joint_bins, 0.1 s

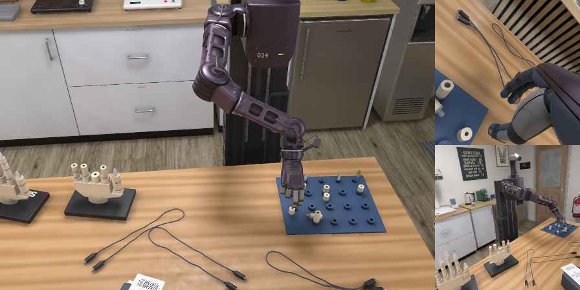R joints 83 16 -111 87 44 -64 94, 568 -1 971, 0 -1 -100, 100 -8 0, 36, tips 13 15 104, 20 63 105, 5 64 105, -8 33 56, -18 33 50. Torso joints 789. Base. Camera 1409 -302 1877, -77 7 -63, 9 100 0

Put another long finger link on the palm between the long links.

123 118 130 115 128 131 125 117 128 128 128 128 128 128 128 128 128 128 128 128 128 128 128 128 128 128 128
